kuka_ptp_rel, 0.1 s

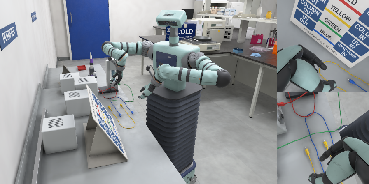R joints 86 54 -71 117 -135 123 32, 434 -159 1053, 66 -9 -75, -75 -20 -63, 19, tips 13 17 104, 13 61 105, 5 36 62. L joints 63 75 -53 125 -116 67 -77, 443 132 1078, -6 -83 -55, -69 -36 62, 16, tips 13 -19 104, 13 -59 105, 5 -37 62. Torso joints 296. Base. Camera 1218 1000 1582, -61 -69 -39, -76 66 1

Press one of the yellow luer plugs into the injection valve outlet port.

R: PTP_REL {A1 0.12, A2 -2.49, A3 -1.82, A4 -2.68, A5 0.10, A6 1.78, A7 1.46}
R: GRIP(15.3)
R: SET_thumb({thumb_x -0.1, thumb_y 3.4, thumb_z -0.5})
R: SET_index({index_x 0.0, index_y -4.0, index_z -0.4})
L: GRIP(16.8)
